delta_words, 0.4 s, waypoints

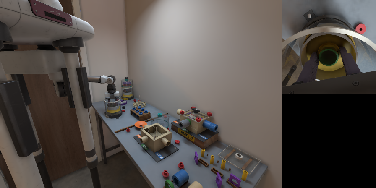R -241 416 977, 0 100 1, 97 0 24, 44. Base. Camera 491, -1 31 95, 100 2 0

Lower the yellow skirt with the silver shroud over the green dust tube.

R down 10 near 1 close 6
